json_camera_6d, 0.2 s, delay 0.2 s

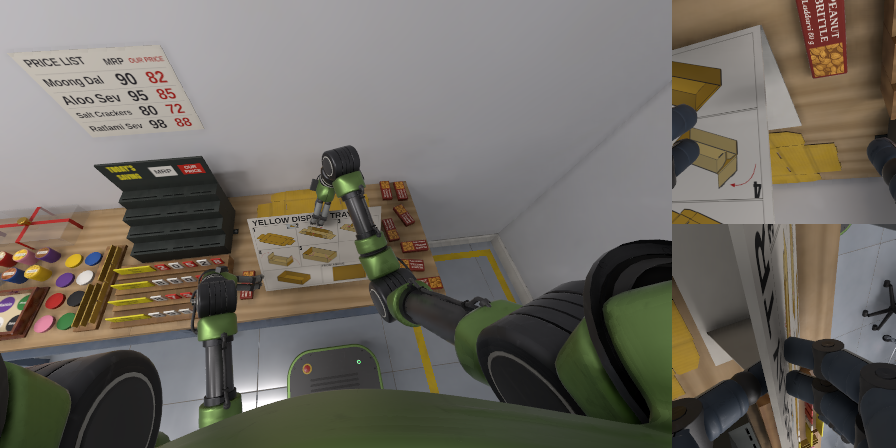R -63 -12 782, -30 80 52, 11 57 -82, 0, tips 0 -8 144, 12 7 146, -12 6 146. L -294 162 769, 15 7 99, -96 -22 16, 104, tips 0 61 145, 12 -60 147, -12 -60 147. Base. Camera 903, 0 -53 -85
{"right": {"position": [-0.063, -0.012, 0.782], "rotation": [0.947, 0.186, 0.261, 0.113, 0.568, -0.815], "gripper": 0.000, "thumb": [0.000, -0.008, 0.144], "index": [0.012, 0.007, 0.146], "middle": [-0.012, 0.006, 0.146]}, "left": {"position": [-0.294, 0.162, 0.769], "rotation": [-0.227, 0.973, -0.035, -0.962, -0.219, 0.162], "gripper": 0.104, "thumb": [0.000, 0.061, 0.145], "index": [0.012, -0.060, 0.147], "middle": [-0.012, -0.060, 0.147]}, "base": [0.000, 0.000, 0.000]}

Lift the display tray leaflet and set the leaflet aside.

{"right": {"position": [-0.062, -0.011, 0.774], "rotation": [0.947, 0.186, 0.261, 0.113, 0.569, -0.814], "gripper": 0.000, "thumb": [0.000, 0.013, 0.133], "index": [0.012, -0.008, 0.139], "middle": [-0.012, -0.010, 0.138]}, "left": {"position": [-0.294, 0.163, 0.768], "rotation": [-0.227, 0.973, -0.034, -0.962, -0.218, 0.162], "gripper": 0.104, "thumb": [0.000, 0.061, 0.146], "index": [0.012, -0.060, 0.146], "middle": [-0.012, -0.060, 0.146]}, "base": [0.000, 0.000, 0.000]}
